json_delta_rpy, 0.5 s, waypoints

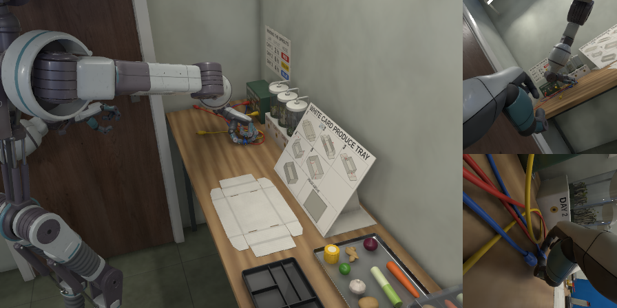R 723 -381 807, -56 -37 -74, 52 -86 3, 1, tips 25 47 132, 27 81 134, 9 55 79. L 476 110 928, 54 -47 -70, -54 46 -71, 16, tips 24 -32 133, 26 -84 135, 8 -54 93. Base. Camera -654 -1138 1730, 73 44 -53, 48 -87 -6

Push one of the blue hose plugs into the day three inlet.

{"right": {"position": {"x": 0.1, "y": 0.4, "z": 31.1}, "rotation": {"roll": 0.4, "pitch": 1.2, "yaw": 2.3}, "grip": 0.00, "thumb": {"thumb_x": 2.9, "thumb_y": 19.1, "thumb_z": -11.2}, "index": {"index_x": 3.2, "index_y": -20.9, "index_z": -10.5}, "middle": {"middle_x": 0.0, "middle_y": 0.0, "middle_z": -0.1}}, "left": {"position": {"x": 0.5, "y": -0.1, "z": 0.1}, "thumb": {"thumb_x": 0.1, "thumb_y": 0.1, "thumb_z": 0.0}, "index": {"index_x": 0.5, "index_y": 0.4, "index_z": -0.8}, "middle": {"middle_x": 0.0, "middle_y": 0.2, "middle_z": 0.0}}, "base": {"forward": 0.1, "left": -0.3, "turn_left": 0.0}}
